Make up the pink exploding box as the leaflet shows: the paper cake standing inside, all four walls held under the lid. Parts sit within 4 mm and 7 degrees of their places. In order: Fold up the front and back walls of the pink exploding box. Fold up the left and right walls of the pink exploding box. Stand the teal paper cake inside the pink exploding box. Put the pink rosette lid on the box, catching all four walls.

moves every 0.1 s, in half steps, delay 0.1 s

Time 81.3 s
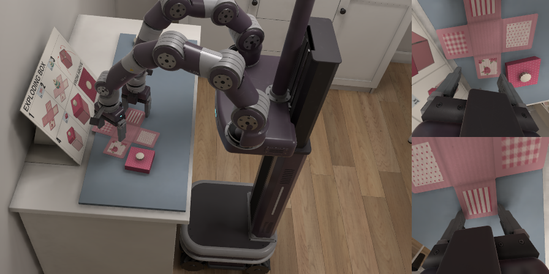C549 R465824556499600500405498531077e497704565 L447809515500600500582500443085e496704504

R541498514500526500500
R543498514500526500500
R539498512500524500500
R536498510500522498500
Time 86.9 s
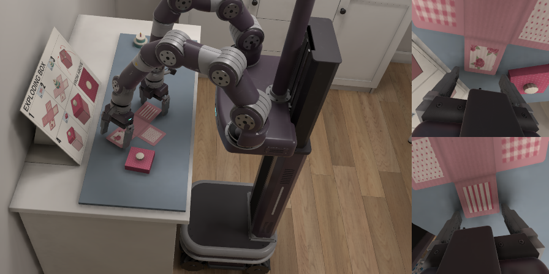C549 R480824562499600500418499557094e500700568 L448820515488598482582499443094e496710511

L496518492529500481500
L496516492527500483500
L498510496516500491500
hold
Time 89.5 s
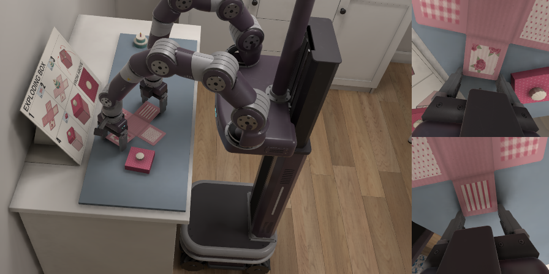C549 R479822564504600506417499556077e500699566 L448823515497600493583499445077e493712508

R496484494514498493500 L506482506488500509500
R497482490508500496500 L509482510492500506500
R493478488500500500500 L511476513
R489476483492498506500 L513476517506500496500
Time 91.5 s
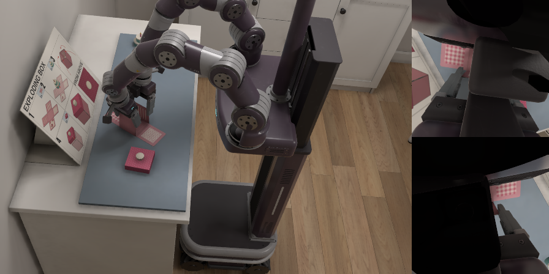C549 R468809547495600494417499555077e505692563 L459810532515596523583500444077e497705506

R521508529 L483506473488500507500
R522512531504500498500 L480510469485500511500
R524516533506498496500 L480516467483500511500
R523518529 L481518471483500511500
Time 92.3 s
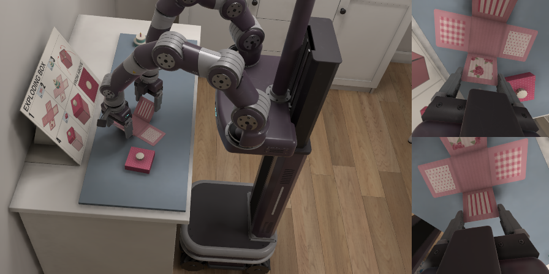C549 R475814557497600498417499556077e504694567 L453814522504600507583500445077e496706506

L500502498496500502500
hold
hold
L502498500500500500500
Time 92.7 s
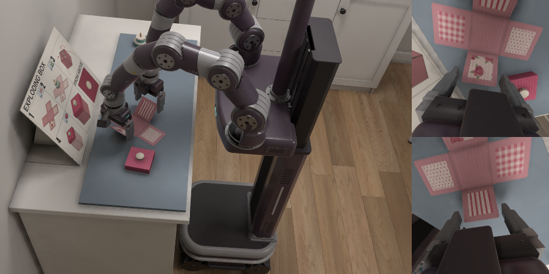C549 R475815558498600498417499556094e504694567 L452815522504600505583500445094e496706506

hold
hold
R506488506 L496490492
R509480512 L493480486
R511480513 L495478488
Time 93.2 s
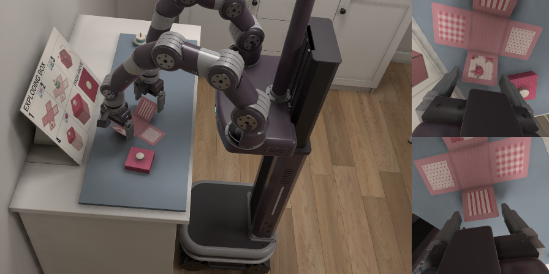C549 R476813558498600498417499556094e505692568 L452814521504600505583500445094e496705505

R509484510500498500500 L499482488498496502500
R505478516502492500500 L497476482496492504500
R503470524502486500500 L497468476494488504500
R497472526502480500500 L505468474494480502500
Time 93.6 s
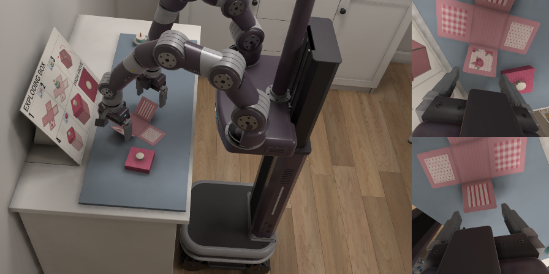C549 R477809562498600499415499552094e508688571 L450809517502600504585500448094e498702503

R487478523502474500500 L517478477494474502500
R475486519502468500500 L527486481496468502500
R469494514500464498500 L533492486498464500500
R467498510500464500500 L537496488500464498500
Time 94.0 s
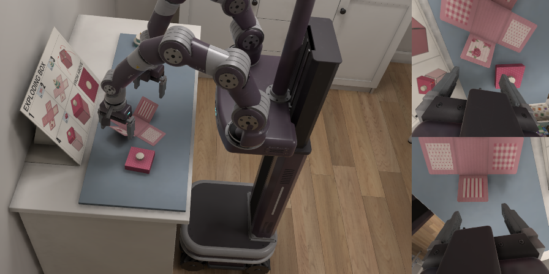C549 R473805567498600500406499533094e508688574 L454805513500600500594500467094e502697502

R466498508500464502500 L536498492500464498500
R466498506502464502500 L538498494500464500500
R466498502502464500500 L540498498500464500500
R466498500500464500500 L540498500500464498500
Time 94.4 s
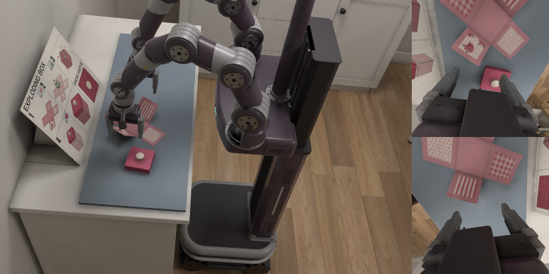C549 R465805568499600500400499505094e504690575 L462805511500600501600500495094e506693501

R464498498500464502500 L538500502500464498500
R464500496500464502500 L538498504500464500500
R466500492500464502500 L540500506500464498500
R468500490500464500500 L538500510500464498500
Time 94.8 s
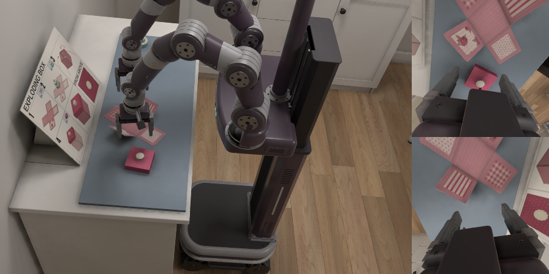C549 R457805568499600499402499478094e501694574 L470805511500600501598500522094e510691501

R469502486500464500500 L535500514500464500500
R467502484500464502500 L535502516500464500500
R469502484500464502500 L535504516500464498500
R471506482500464502500 L533504518500464498500
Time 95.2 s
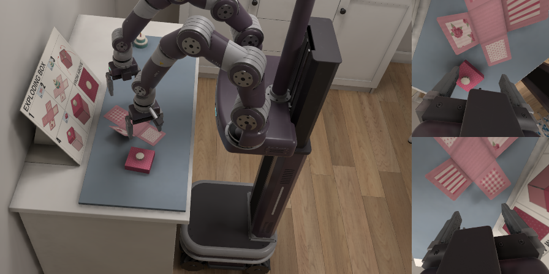C549 R450805565499600500412499452094e497698573 L478805514500600500588500548094e513689503

R471508478500464502494 L531506522500464498494
R473512477500464502500 L531512524500464500500
R475514477500464502500 L529516524500464500500
R479514477500468500497 L525514523502468500497
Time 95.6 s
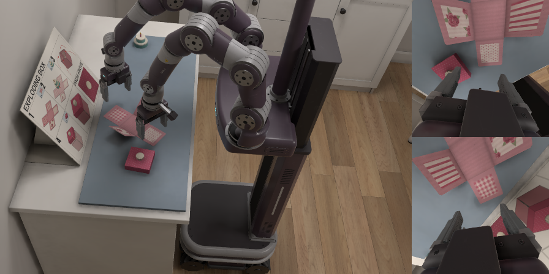C549 R443808560499600500429499430088e493704570 L484808519500600500571500570088e515689507

R481512481500474500500 L523512519502474498500
R489508487500482502500 L515508513502482498500
R494504492500490502500 L510504509500490500500
hold
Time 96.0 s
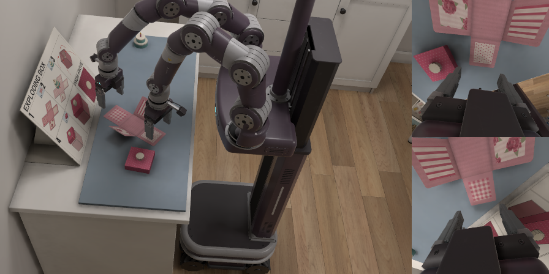C549 R440810556499600500443499418085e492708568 L488810523501600501558499582085e516690509

hold
hold
hold
hold
R502508498 L500510502
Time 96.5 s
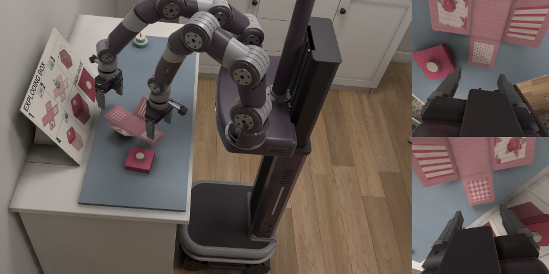C549 R440810556499600500443499418085e492708568 L488810523501600500557499582085e516690509

R504520494 L498524504500498500500
R507538490500498502500 L496540506
R509550488500496502500 L494554508498496500500
R506548492 L496552506
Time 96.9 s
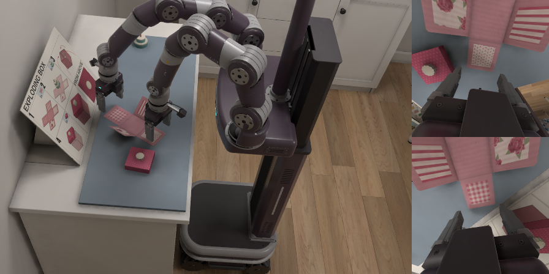C549 R440817555498600500444499417085e490713566 L487817524501600500556499583085e510697512

R504534496 L500538502
R504522498 L502524500
R502512498 L502512500
R502504500
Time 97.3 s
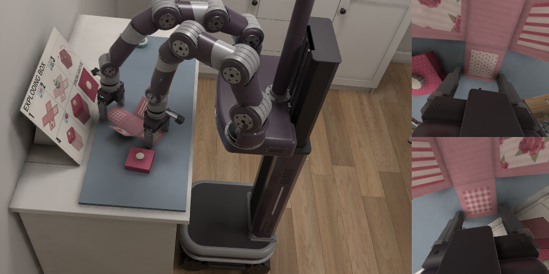C549 R441824554498600500444499417085e489717565 L486825524501600499555500583085e507702514

hold
hold
L502502500500500500497
hold
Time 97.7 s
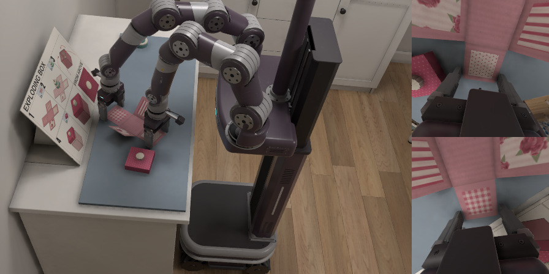C549 R441824554498600500444499417085e488717565 L486825525501600500555500584084e508702514

L502502500500500500497
hold
L502502500500500500497
hold
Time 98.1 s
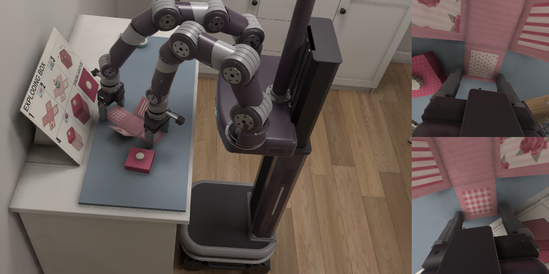C549 R441824554498600500444499417085e488717565 L486825525500600500555500584077e508702514

L502502500500500500497
hold
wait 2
L502494500493500490500
R502502500 L502484500485500477500
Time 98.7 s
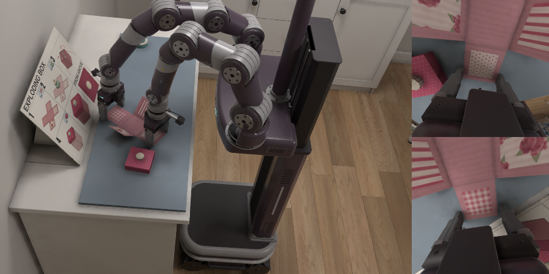C549 R441824554498600500444499417085e488717565 L486824525503600498555500584077e507702515

L500480500481500471500
L498480502479500471500
L498478502479500471500
L496480502479500471500
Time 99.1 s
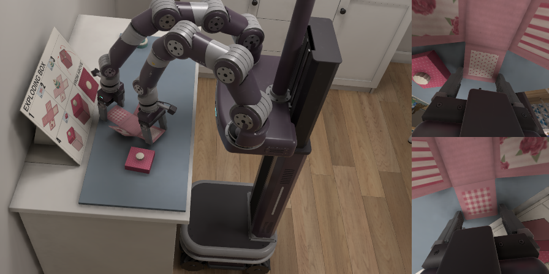C549 R441824554498600500444499417085e488717565 L486820525524596484555500584077e503705518

L498484502483500475500
L496488504489500481500
L498490504491500486500
L502494500492500492500
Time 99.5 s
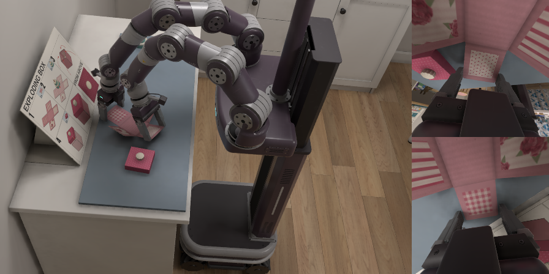C549 R441824554498600500444499417085e488717565 L484817526538589475555500584077e498710521

hold
L502498498500500498500
hold
hold
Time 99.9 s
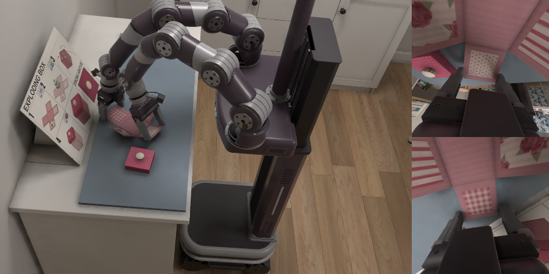C549 R441824554498600500444499417085e488717565 L485817525540588474555500584077e496709522

R502502500498500502497 L502500500500500500517
hold
R502502500500500500497
R502502500500500500497
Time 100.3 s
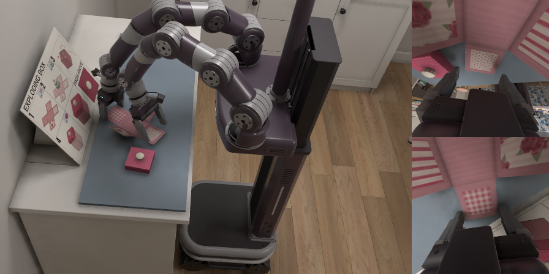C549 R441824554498600500444499417081e488717565 L485817526540588474555500584094e496710522

R502502500498500502497
R502502500500500502497
R502502500500500500497
hold
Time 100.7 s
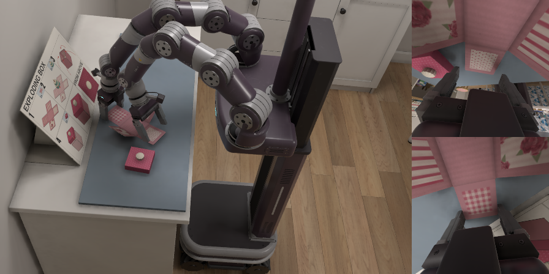C549 R441824554498600500444499417077e488717566 L485817525540588474555500584094e496710522

R502502500498500502497
hold
R502502500500500500500
hold
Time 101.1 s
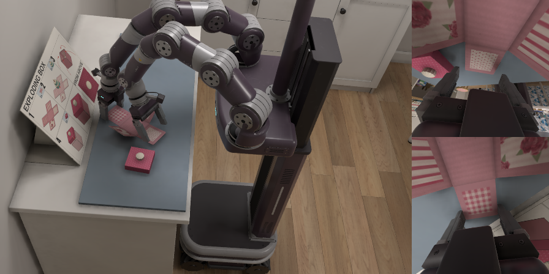C549 R441824554498600500444499417077e488717566 L485817525540588474555500584094e496710522

hold
R502492500507500512500 L506502496507500510500
R502482500515500525500 L512508493515500523500
R504476498518500531500 L514510493519500529500
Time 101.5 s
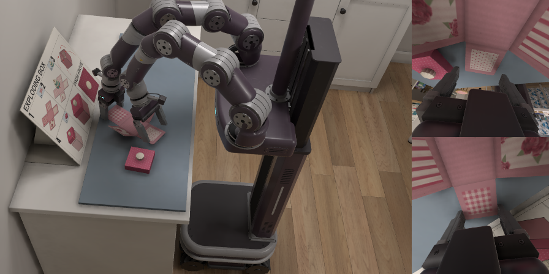C549 R441823554490599505444499417077e491713564 L486818525533592479555500584094e498706521

R506474496522500531500 L512512493519500529500
R506476496522500531500 L510514495519500527500
R506478496522500531500 L510516495519500527500
R508480496521500529500 L508516494519498527500
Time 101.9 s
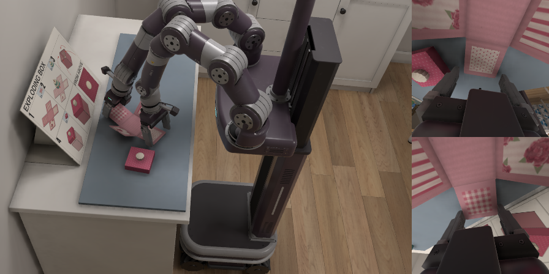C549 R442818553468592520444499417077e498709557 L488822523513599492555499583094e502700517

R506482496517500527500 L508516496517498525500
R504490498509500516500 L506508498509500514500
R502496500504500506517
hold
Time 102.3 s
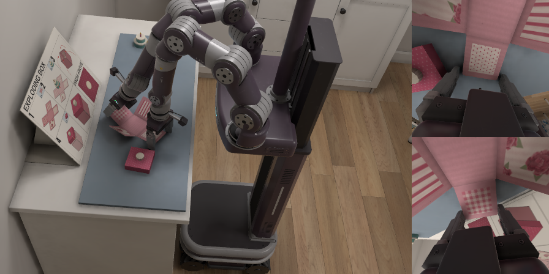C549 R443816553457586527445498417077e503709554 L489824523502600500555499584094e503699516

R500498500 L500500500
L502500500500500502500
R502500500500502498500
R498504504493502488500 L502498500
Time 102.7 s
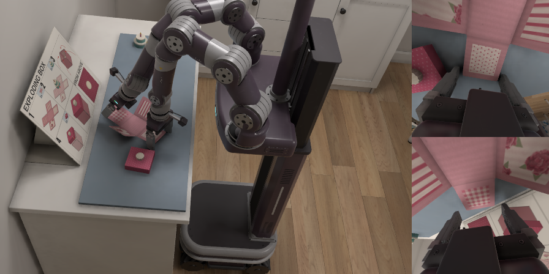C549 R442816552457586527444499417094e503709554 L489824523501600500555500584094e503699516

R492508508485500475500
R488512509479500471500
R490516509479500471500
R492516508479498473500
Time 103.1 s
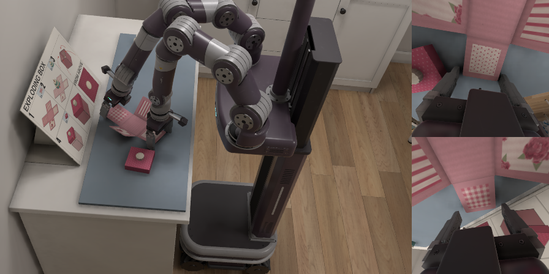C549 R440819554476596516444500417094e495709560 L489824523501600500555500584094e503699516

R494518506479498473500
R494518504479500473500
R496518502481500475500
R498510500487500483500
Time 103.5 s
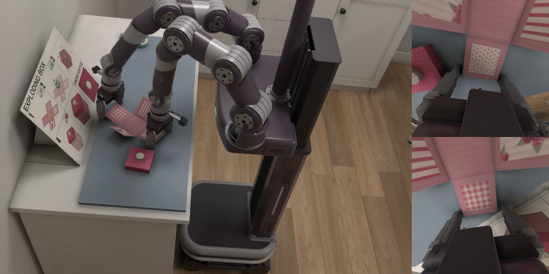C549 R438823555495600502444499417094e488716566 L489824523501600500555500584094e503699516

hold
R502498500
hold
hold
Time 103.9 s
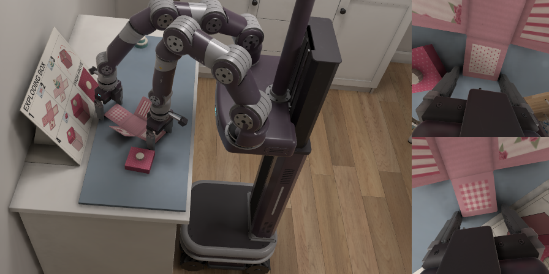C549 R438824555498600499444499417094e487717567 L489824523501600500555500584094e503699516

hold
R504498500 L502496500
R508496500500498500481 L502494500502502500481
hold
hold
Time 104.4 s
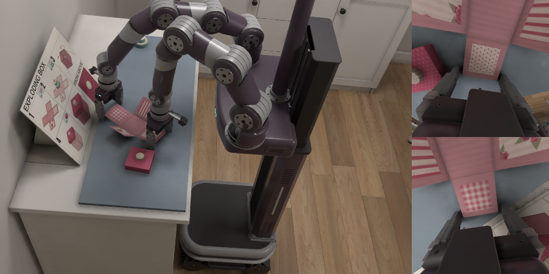C549 R439823555498600499445499417077e488717567 L489824523501600500555499583077e504699515

hold
hold
R502494500502500504500 L502494502496500496500
R502490498505500510500 L500490502492500492500
R504486498509502514500 L500488502491500488500
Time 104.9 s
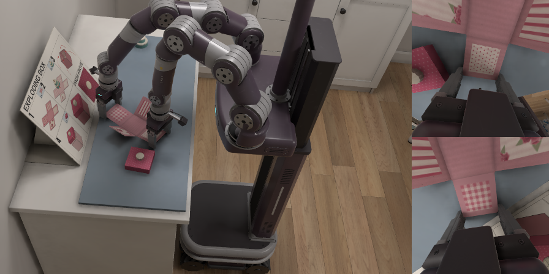C549 R439823556496600501445498417077e489715566 L489823523504600498555499583077e503699516

R506484498511502517500 L498486502489502483500
R508482496511500515500 L496484504491500486500
R510482495507500510500 L494484506495500490500
R512480491 L490480507
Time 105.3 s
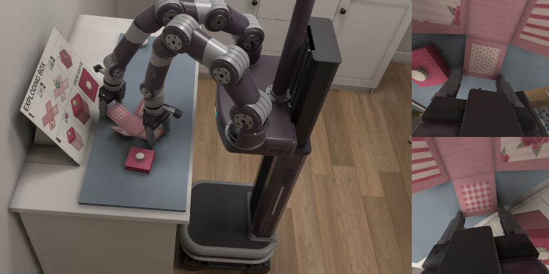C549 R439820555484598509445498417077e492710563 L489820523516598490555499584077e502699517

R517478489498500496500 L486478509502500504500
R521476489495500490500 L481476513507500512500
R527476487491500484500 L477474515511502517500
R529476483487502479500 L473474519513502521500
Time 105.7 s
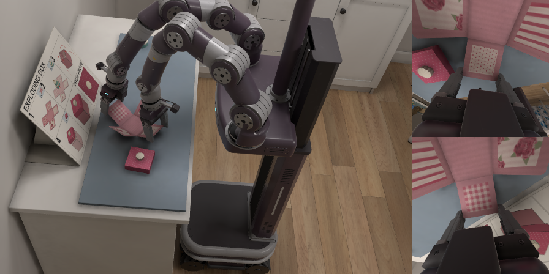C549 R442815553486599507445498416077e494705563 L486816525513599492555499584077e505695516

R531478480485502477500 L469476520515500525500
R533482478485500475500 L469480522515500523500
R535484478485500477500 L469484522513500517500
R535490478485502479500 L469490520509500514500
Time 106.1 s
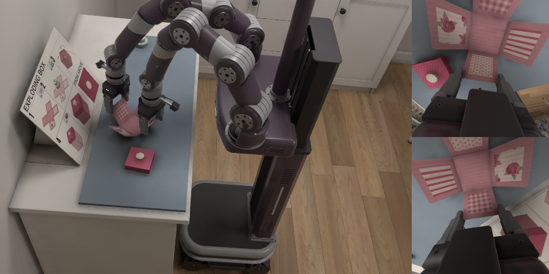C549 R448810549502600497445499416077e494704565 L480811529498600502555499583077e508691514

R533494478487502481500 L469494520507500512500
R529498481491502486500 L473498519505500510500
R523502485493502490500 L479502515506500506500
R519504489 L485504511504500504500
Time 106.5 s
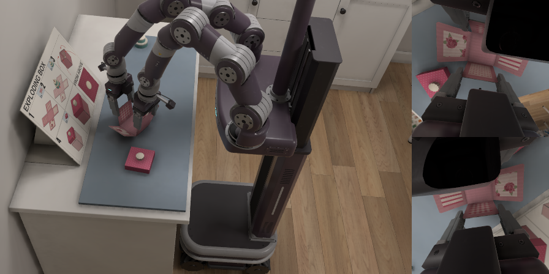C549 R454809545513599489445498416077e494704565 L473810533491599506555500583077e508691515

R512504491498502496500 L492504508
R508504494 L496504504502502502500
R502502498 L502502502
R496502504 L510502497500500500500
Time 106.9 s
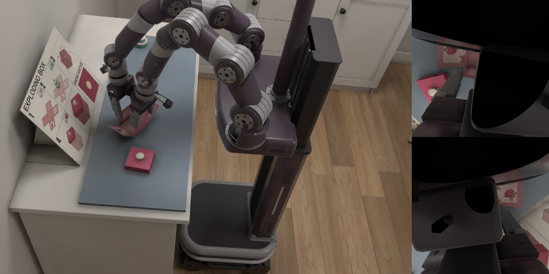C549 R456809544516598488445499417077e494704564 L471810534489599508555499583077e507692515

R486502509502502504500 L519502489498500498500
R477506515506500508500 L529506483496500494500
R471510521507500512500 L535510480494500492500
R469514522507500512500 L535514478495500490500
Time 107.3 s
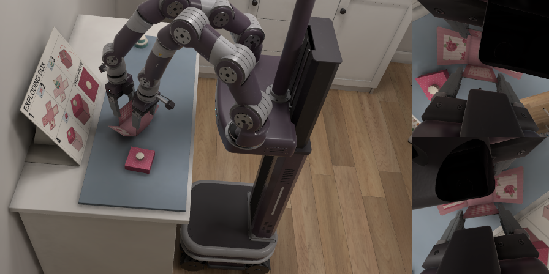C549 R453809546513599490445499417077e493705565 L475810532491599506555500583077e508691514

R471518521507500512500 L533518478495500490500
R475520519507500512500 L529520481496500492500
R481518513505500510500 L523518487496500494500
R490514509504500506500 L514514491
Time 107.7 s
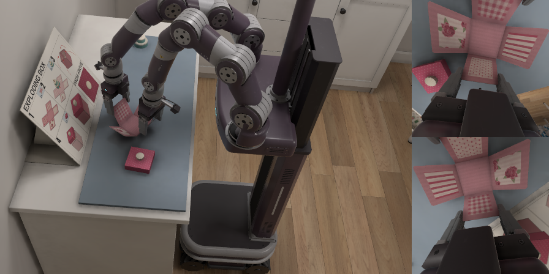C549 R447813550505600495444499417077e492708566 L481813528496600503555499583077e507692514

R496510506502500504517 L510510495498500496517
L506506496
hold
hold
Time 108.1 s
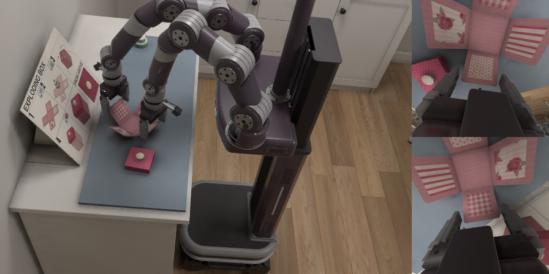C549 R445814551503600496444499417094e492708566 L482815527498600502556499583094e507693515

R502498500
hold
hold
R496490504 L508490494
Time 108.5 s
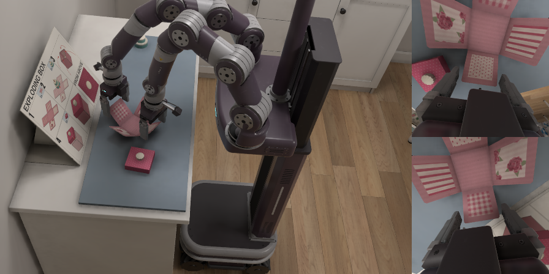C549 R445814551503600496444498417094e492708566 L482815527499600502556499583094e507693515

R490480507 L514480491
R490478507502500502500 L512482493
R492482508 L508488496
R487476511502500502500 L510484495
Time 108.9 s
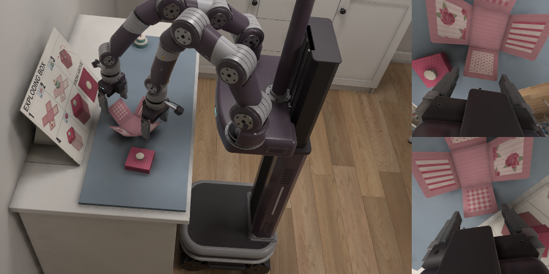C549 R443811552502600497444499417094e492707567 L484812526498600502556499583094e509690513

R483466521502500504500 L514476491498500498500
R488464543502504504500 L517472487
R497470564502508504500 L517470485498500498496
R506480584502512502500 L509472476498504498500
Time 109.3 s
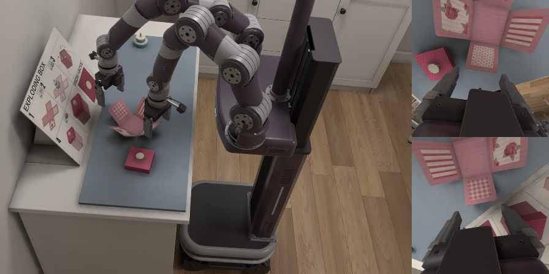C549 R440805559499600498443498418094e493702572 L487807523499600501556499583094e513685510

R517492601502516500496 L500478468498506498494
R520496609502518500500 L488484457498508498500
R522498609500518500500 L478490451498512500494
R522498611500518500500 L475492449500512500500
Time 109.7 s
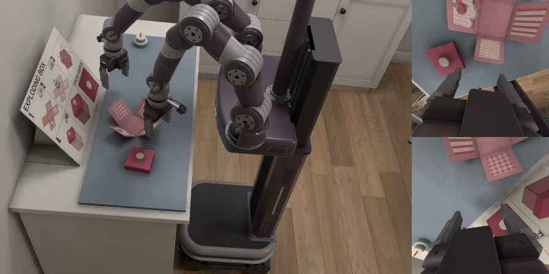C549 R443803581498600499433498426090e495698585 L486803516501600501560499580078e514683504

R524498611502518498496 L475492447500512500493
R524498611502518498500 L475494447498512500500
R522498611500518500500 L475494447498512502494
R522500613500518500500 L475494447498514502500
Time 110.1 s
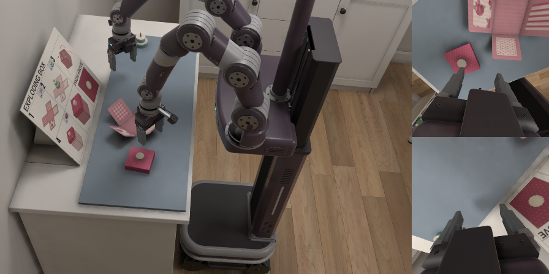C549 R448803606499600498424498435086e498697598 L480802505501600501567499574065e511683497

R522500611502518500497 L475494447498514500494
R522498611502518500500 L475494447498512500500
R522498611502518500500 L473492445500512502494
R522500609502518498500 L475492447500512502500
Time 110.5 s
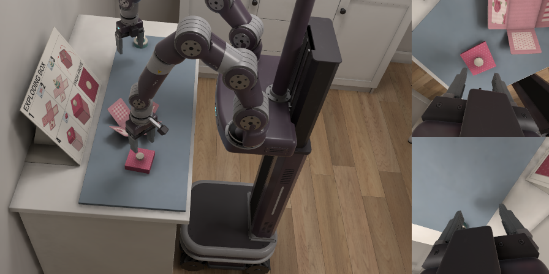C549 R452803630498600498416498446083e501700612 L474801493501600501574499567053e509684490

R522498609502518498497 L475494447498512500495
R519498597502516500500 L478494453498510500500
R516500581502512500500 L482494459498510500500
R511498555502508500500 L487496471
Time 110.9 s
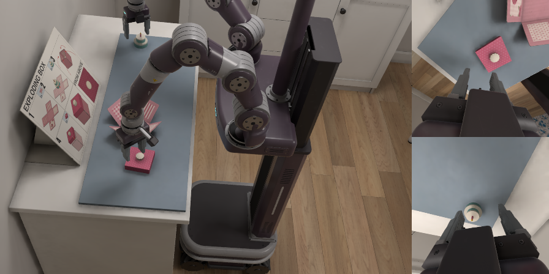C549 R456803653499600499410498457080e504705623 L469799483501600501579499561048e507685485

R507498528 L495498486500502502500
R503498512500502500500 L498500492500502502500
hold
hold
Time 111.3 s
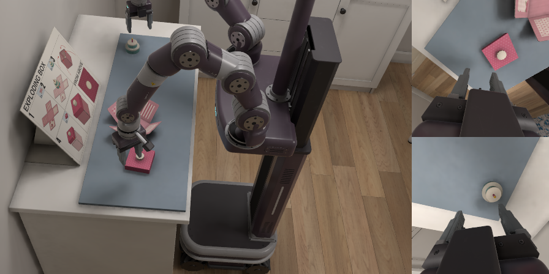C549 R458803659499600498409499459080e504706626 L467799480501600501581499559048e507685484

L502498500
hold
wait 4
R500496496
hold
